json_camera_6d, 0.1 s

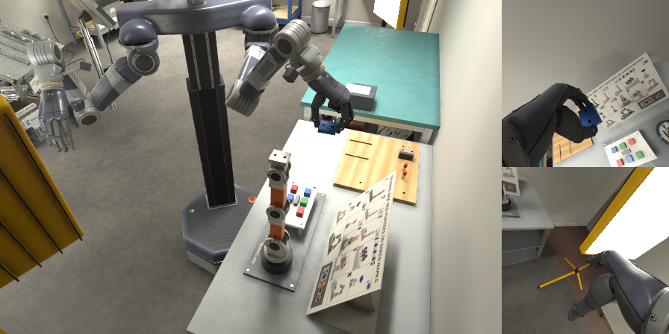R -535 -96 988, 4 74 67, 22 65 -73, 96, tips 15 -12 123, 21 106 124, 4 106 125, -13 107 122, -28 104 102. L 204 -110 860, 4 74 67, -92 -23 30, 40, tips 17 -18 125, 24 -73 125, 6 -73 126, -10 -43 56, -22 -42 51. Base. Camera 972, -3 -74 -67
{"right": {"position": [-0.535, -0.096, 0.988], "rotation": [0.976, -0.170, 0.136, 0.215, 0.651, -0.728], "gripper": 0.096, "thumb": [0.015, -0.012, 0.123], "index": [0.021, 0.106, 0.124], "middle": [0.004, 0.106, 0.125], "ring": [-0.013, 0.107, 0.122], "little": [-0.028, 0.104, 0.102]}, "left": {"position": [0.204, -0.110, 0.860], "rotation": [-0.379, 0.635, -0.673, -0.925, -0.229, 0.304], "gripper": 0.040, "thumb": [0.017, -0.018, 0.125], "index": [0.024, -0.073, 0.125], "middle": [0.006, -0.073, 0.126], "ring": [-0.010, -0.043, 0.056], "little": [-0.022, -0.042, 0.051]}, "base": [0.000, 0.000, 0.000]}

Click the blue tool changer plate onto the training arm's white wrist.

{"right": {"position": [-0.535, -0.096, 0.988], "rotation": [0.976, -0.170, 0.137, 0.215, 0.652, -0.727], "gripper": 0.096, "thumb": [0.015, -0.012, 0.123], "index": [0.021, 0.106, 0.124], "middle": [0.004, 0.106, 0.125], "ring": [-0.013, 0.107, 0.122], "little": [-0.028, 0.104, 0.102]}, "left": {"position": [0.166, -0.098, 0.826], "rotation": [-0.381, 0.632, -0.675, -0.924, -0.231, 0.305], "gripper": 0.025, "thumb": [0.019, -0.048, 0.117], "index": [0.022, -0.059, 0.121], "middle": [0.006, -0.057, 0.120], "ring": [-0.011, -0.043, 0.056], "little": [-0.022, -0.042, 0.051]}, "base": [0.000, 0.000, 0.000]}
